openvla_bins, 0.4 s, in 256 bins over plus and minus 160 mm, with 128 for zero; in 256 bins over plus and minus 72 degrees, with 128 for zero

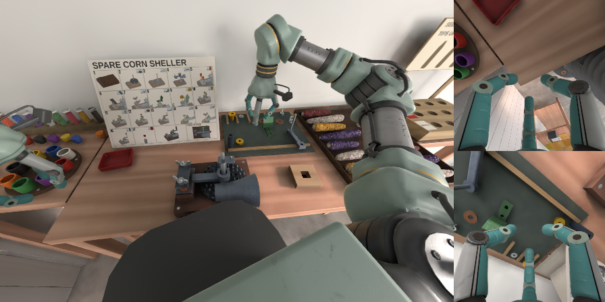R 115 -127 561, 0 68 73, -99 13 -12, 50, tips 0 -33 146, 28 17 147, -29 17 147. L -386 70 317, -1 67 74, 99 -8 8, 45, tips 0 30 146, 27 -15 147, -26 -16 146. Base. Head -22 47. Camera 429, 0 -68 -73

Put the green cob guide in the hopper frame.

161 116 157 128 155 157 90 128 128 128 128 128 128 128 128 128 128 128 128 128 128 128 81 128 128 128 128 128 128 128 128 128 128 128 128 128 128
